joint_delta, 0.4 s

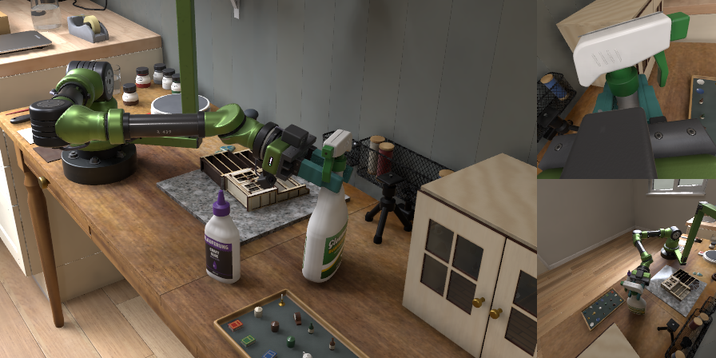R joints -6 84 90 99 -163 43 62, 323 567 198, 34 91 -23, 94 -34 0, 31. Camera 1289 593 712, -87 -13 -48, -15 99 1

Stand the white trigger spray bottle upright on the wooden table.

R522526504492525398489469
